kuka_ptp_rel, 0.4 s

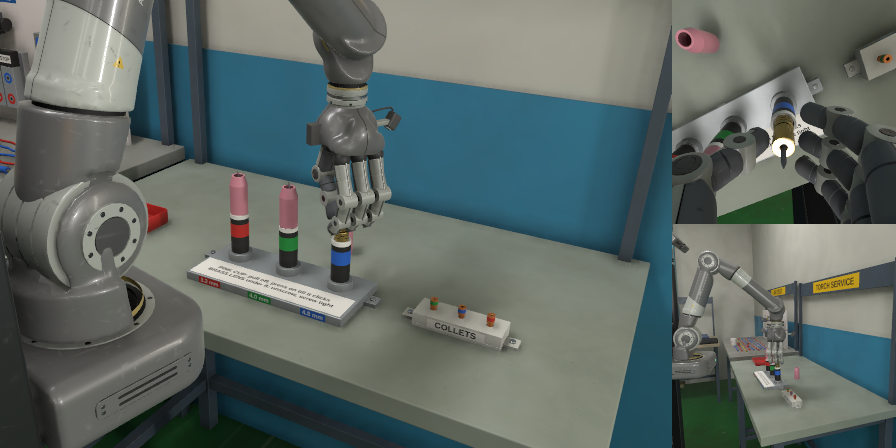R joints -7 13 -6 117 -14 58 92, 511 14 150, 0 0 -100, -29 -96 0, 28, tips 0 -26 176, 30 24 178, 0 25 178, -30 24 178. Torso joints 717. Camera -243 -601 570, 70 58 -41, 65 -76 3

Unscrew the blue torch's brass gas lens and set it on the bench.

PTP_REL {A1 -3.15, A2 0.04, A3 -3.49, A4 -0.09, A5 1.05, A6 0.24, A7 41.87}
GRIP(27.5)
SET_torso({t1 -0.9})
